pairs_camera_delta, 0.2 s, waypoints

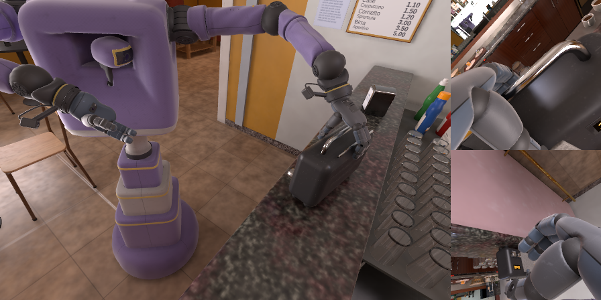R -230 -41 494, 87 33 -37, 28 28 92, 40, tips 17 13 106, 26 68 107, 7 68 107. L 299 -14 584, -2 82 57, -62 -45 64, 83, tips 17 15 103, 26 -87 107, 7 -87 107. Camera 472, 6 -79 -61

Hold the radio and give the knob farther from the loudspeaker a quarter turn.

R: position x=+0 y=+0 z=+0 grip=-1 thumb thumb_x=+0 thumb_y=+0 thumb_z=+0 index index_x=+0 index_y=+1 index_z=+0 middle middle_x=+0 middle_y=+0 middle_z=+0 | L: position x=-2 y=+2 z=+1 rotation rx=+0.3 ry=+0.1 rz=-0.1 grip=-11 thumb thumb_x=+0 thumb_y=-6 thumb_z=+2 index index_x=+0 index_y=+15 index_z=+1 middle middle_x=+0 middle_y=+10 middle_z=+1
